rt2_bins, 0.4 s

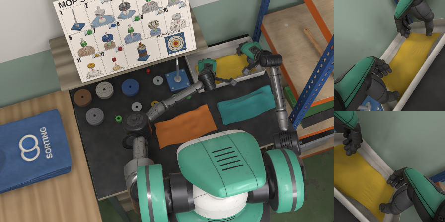R 671 -241 49, 17 3 -98, 90 40 17, 55, tips 15 7 125, 21 77 125, 4 77 125, -12 78 121, -28 80 109. L 614 -78 47, 13 2 -99, -96 25 -12, 52, tips 16 -10 124, 21 -77 125, 4 -77 125, -13 -77 122, -28 -80 110. Base. Camera -278 143 1709, 41 -1 -91, -12 -99 -4

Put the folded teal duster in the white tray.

0 108 124 153 129 141 108 132 128 132 128 128 128 128 128 128 128 128 128 128 128 128 128 111 125 154 125 137 123 132 128 126 128 128 128 128 128 128 128 128 128 128 128 128 128 128 128 128
